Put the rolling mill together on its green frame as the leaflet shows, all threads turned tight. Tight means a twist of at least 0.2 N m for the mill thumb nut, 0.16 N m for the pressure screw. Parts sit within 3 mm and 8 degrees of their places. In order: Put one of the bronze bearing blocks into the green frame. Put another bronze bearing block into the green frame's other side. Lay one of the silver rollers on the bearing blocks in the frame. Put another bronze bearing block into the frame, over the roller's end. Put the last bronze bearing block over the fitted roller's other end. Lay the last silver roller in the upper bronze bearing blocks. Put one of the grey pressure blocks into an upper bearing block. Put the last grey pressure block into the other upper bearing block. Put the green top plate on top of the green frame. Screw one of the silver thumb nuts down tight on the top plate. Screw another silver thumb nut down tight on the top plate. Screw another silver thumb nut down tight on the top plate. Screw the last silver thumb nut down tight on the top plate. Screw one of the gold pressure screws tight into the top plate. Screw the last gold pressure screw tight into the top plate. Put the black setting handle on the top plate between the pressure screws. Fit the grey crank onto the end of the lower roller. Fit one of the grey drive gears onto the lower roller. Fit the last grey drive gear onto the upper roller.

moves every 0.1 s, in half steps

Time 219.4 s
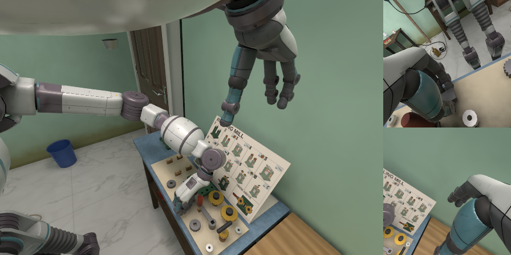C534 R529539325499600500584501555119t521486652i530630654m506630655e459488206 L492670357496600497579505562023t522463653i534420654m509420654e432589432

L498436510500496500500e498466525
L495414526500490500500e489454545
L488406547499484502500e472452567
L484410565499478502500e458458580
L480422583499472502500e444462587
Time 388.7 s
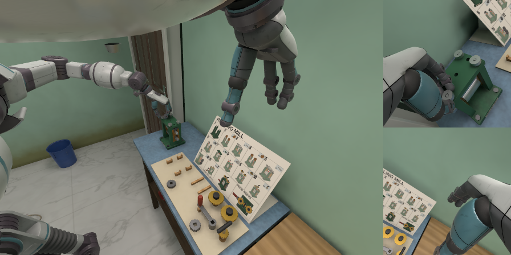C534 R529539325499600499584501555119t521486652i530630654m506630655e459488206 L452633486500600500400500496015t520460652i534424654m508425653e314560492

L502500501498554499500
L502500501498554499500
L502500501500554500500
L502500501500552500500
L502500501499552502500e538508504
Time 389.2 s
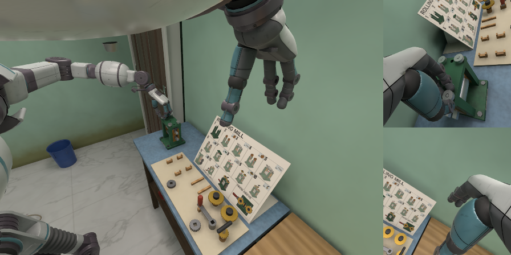C534 R529538325500600500584501555119t521486652i530630654m506630655e459488206 L453633486502600500409501541015t521460652i534424654m508426653e319562493

L502500501499554502500
L502500501499554502500t505476492
L502500501499552502500
L502500501499552502500
L503500499501554503500e556506501
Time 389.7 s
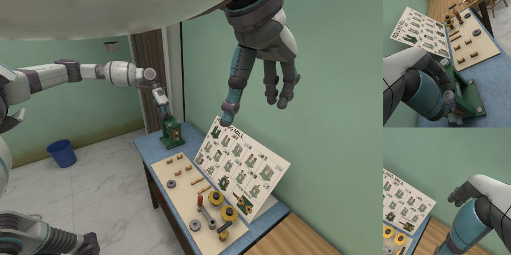C534 R529538325500600499584501555119t521486652i530630654m506630655e459488206 L453633486502600499436502577015t522460652i534423654m508426653e330565493

L501500498501554503500
L500500500501554503500
L500500500501554503500
L500500500501552503500t502481494i498513496m500507497e561500496
L500500500501552503500t501485495i498511497m500506498
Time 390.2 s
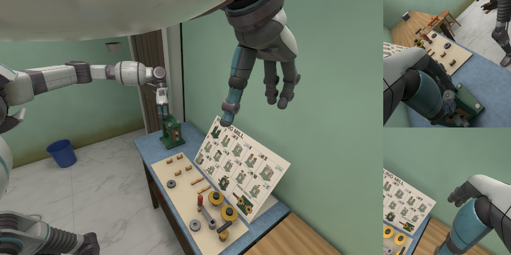C534 R529539325500600499584501555119t521486652i530630654m506630655e459488206 L453633486502600499477501597015t522460653i534423654m508426653e343566493

L500500500501552503500
L500502500501554503500t502483495i497512496m500507497e558496493
L500500500501554503500t503480493i497513495m500508496e555486494
L500500500502554501500t503477492i498514495m500510495
L500500500502552501500t503476492i498515495
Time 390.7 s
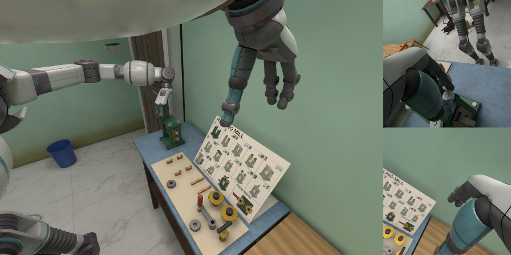C534 R529539325499600499584501555119t521486652i530630654m506630655e459488206 L453633486502600499523501597015t522460652i534424654m508426653e357565491

L499500502502552501500t502481494i498512496m500508497e546492490
L499500502501552503500t502484495i498510497m500506498
L499500502502552501500
L499502502502552501500t503482494i498512496m500508496
L499500502502552501500t502483494e534474493
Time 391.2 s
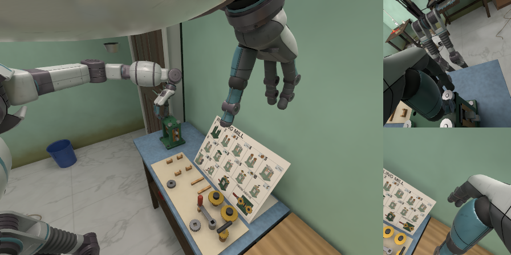C534 R529539325499600499584501555119t521486652i530630654m506630655e459488206 L453633486502600498563500578016t521460652i534423655m509425654e367564489

L499500502504552502500t503480494i498513496m500509496e537454495
L499500502504536502500t503477492i498514495m500510495
L499500502502516501500t504476492i497515495m499511495
Li497514495
L498500504500500500500
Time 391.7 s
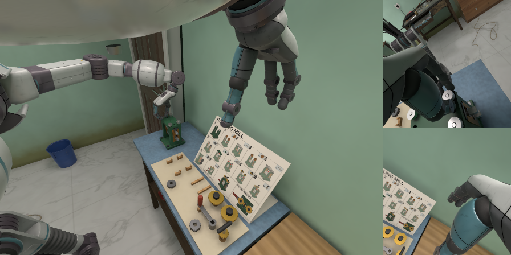C534 R529539325499600500584501555119t521486652i530630654m506630655e459488206 L453633485501600499581500559015t521460652i534424654m508425653e371558488

hold
hold
L500500500500500500500
hold
hold
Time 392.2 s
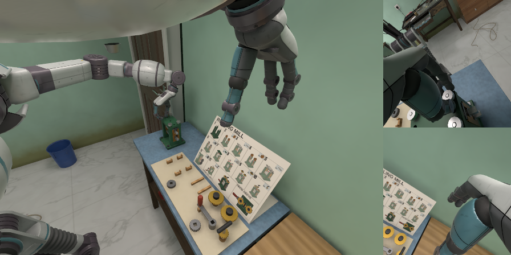C534 R529539325499600500584501555119t521486652i530630654m506630655e459488206 L453633485501600499581500558015t521460652i534424654m508426653e372558488

hold
L500500500500500500500
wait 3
Lt503481494i498512497m500508497
Lt501493498i499504499m500503499
Lt500501500i500499500m500499500
hold
hold
Lt501500500i500499500m500499500
Lt500502500i500497500m500498500
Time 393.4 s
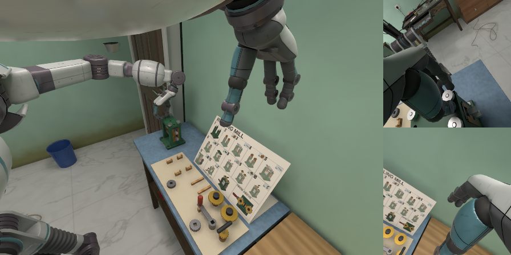C534 R529539325499600500584501555119t521486652i530630654m506630655e459488206 L453633485501600499581500558020t521462653i534421655m508424653e372558488

Lt500505500i500495500m500494500
Lt500506500m501493501
Lt500504500m501495501
L500500500500494500500
L499498502500458500500
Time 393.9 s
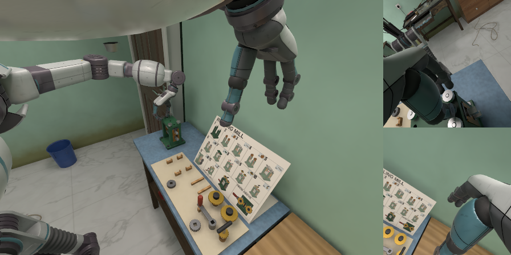C534 R529538325499600500584501555119t521486652i530630654m506630655e459488206 L454633485501600499579500561031t521468653i534417655m509417654e372559488

L498494504500416500500t501500501e450508513
L495494506500388500500
L496496505500380500500e402504522
L495502502498378499500
L497498501497378497500e375498519
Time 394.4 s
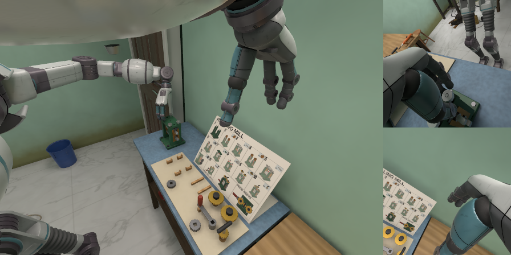C534 R529539325499600500584501555119t521486652i530630654m506630655e459489206 L453632486499600501496499600031t522468654i534417655m509417654e354560492

L498496499497378497500
L498496499497380497500e370484506
L496498498498392495500
L496498498498406495500
L497500497500416496500
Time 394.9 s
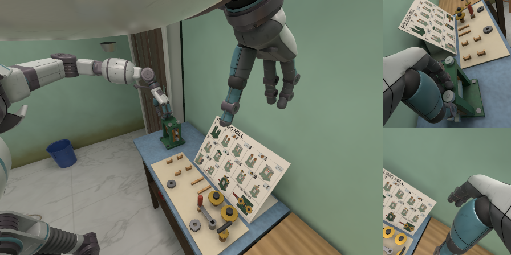C534 R529538325499600500584501555119t521486652i530630654m506630655e459488206 L453632486499600499418500557031t522468654i534417655m509417654e327557494

L499500497500424496500e441478495
L499498497500432496500
L497498497499436497500
L497500497501436498500
L499498497501436498500
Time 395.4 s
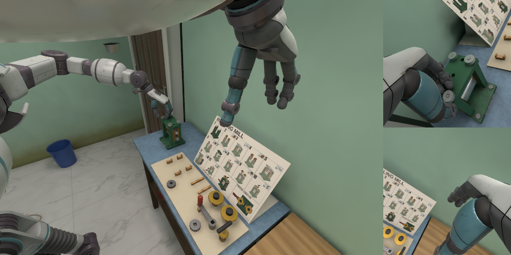C534 R529538325499600500584501555119t521486652i530630654m506630655e459488206 L452632486500600499400500502031t522468654i534417655m509417654e316553493

L499500497501436498500
L501500498501436498500
L502500496500432500500
L502498496502424501500
L503498499503418499500
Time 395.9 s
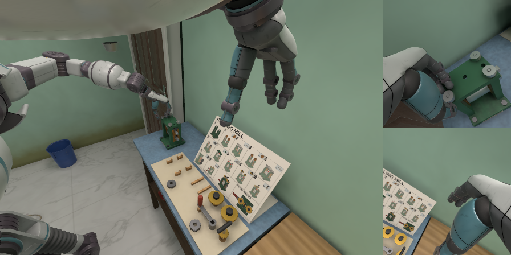C534 R529538325500600499584501555119t521486652i530630654m506630655e459488206 L452632486500600498416499445031t522468654i534417655m509417654e317555493

L503500499503408499500e563510506
L503500499502398501500
L503498497501388503500e614512505
L503504497501382503500
L504502500503404503500e609516496
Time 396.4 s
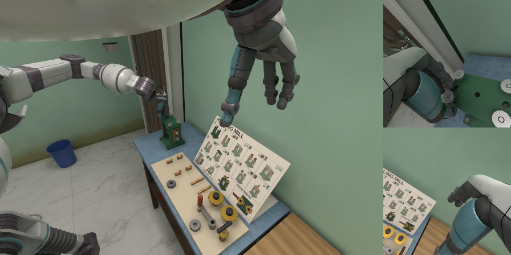C534 R529539325499600499584501555119t521486652i530630654m506630655e459488206 L452632485503600498492498400031t522468654i534417655m509417654e338559494

L503504499503448503500
hold
hold
L497500501501500503500
hold
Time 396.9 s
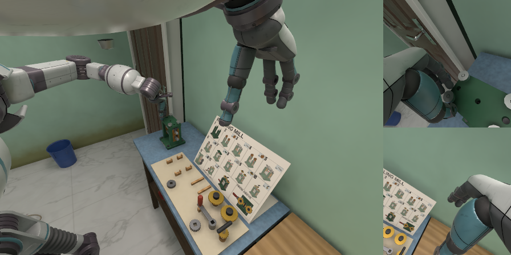C534 R528538325500600500584501555119t521486652i530630654m506630655e459488206 L452633485501600499506499400031t522468654i534417655m509417654e346560493

hold
hold
hold
Lt500495500i500504500m500503501
L501500498t500494500i500506500m500504501
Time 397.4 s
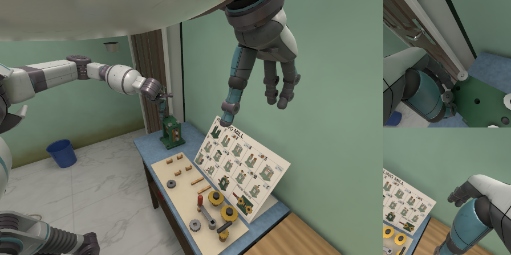C534 R529538325499600500584501555119t521486652i530630654m506630655e459488206 L452633485501600499505499400027t522465654i534419655m509418655e346560493

Lt500494500m500505500
Lt500494500i500506500m500506500
Lt500494500i500506500m500506500
Lt500500499i500501500m500502500
Lt501489496i499506498m500505497
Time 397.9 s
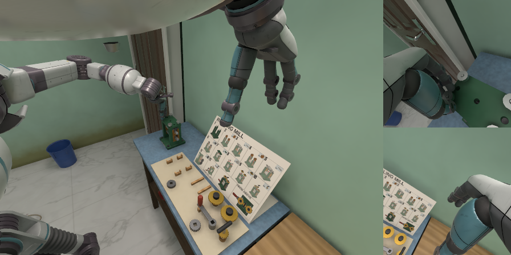C534 R529538325499600500584501555119t521486652i530630654m506630655e459488206 L453633485501600499506499400019t521462654i534423655m509423655e346560493

Lt502478492i498510496m500509495
Lt503470490i497514495m499512494
Lt503471490
Lm499512495
Li498514495
L499500502500510500500
